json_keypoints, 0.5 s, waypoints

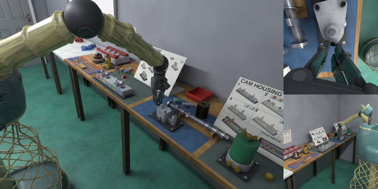R 866 -347 94, 1 0 -100, -98 21 -1, 15. Base. Camera 336 -1075 641, 43 75 -49, 87 -49 2
{"arm": {"points": [864.8, -346.9, 214.2, 882.8, -350.1, 94.3, 848.8, -342.9, 94.1]}, "base": [0.0, 0.0, 0.000]}

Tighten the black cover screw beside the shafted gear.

{"arm": {"points": [845.3, -355.4, 213.7, 856.7, -340.9, 93.9, 835.0, -368.0, 93.6]}}
